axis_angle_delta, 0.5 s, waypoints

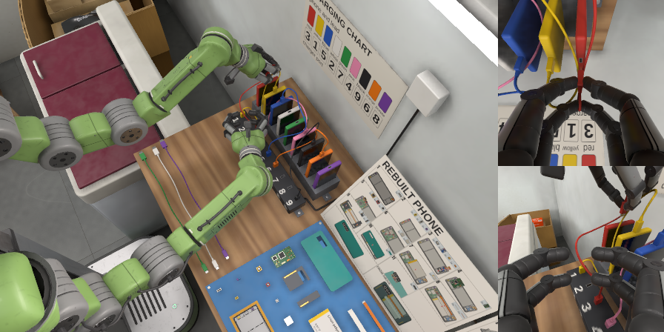R 646 126 162, 37 89 -28, 93 -38 1, 24, tips 19 -20 131, 18 20 130, -18 20 130, -18 -20 130. L 779 199 216, 65 0 -76, 0 100 0, 1, tips 19 7 146, 18 -10 146, -18 -6 147, -18 4 146. Base. Camera 366 -433 1172, 19 37 -91, 87 -49 -2

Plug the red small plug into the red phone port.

right position: 0.4 0.8 -0.1; rotation: 0.84 -0.18 -0.52 2.9; thumb: 0.0 -0.1 0.0; index: 0.0 0.1 0.0; middle: 0.0 0.0 0.0; ring: 0.0 0.0 0.0
left position: 0.2 0.0 -0.4; rotation: -0.28 -0.94 0.17 0.3; gripper: 0.0; thumb: 0.0 -3.0 -2.0; index: 0.0 4.1 -3.0; middle: 0.0 4.3 -3.4; ring: 0.0 -4.2 -3.2
base: 0.0 0.0 0.0
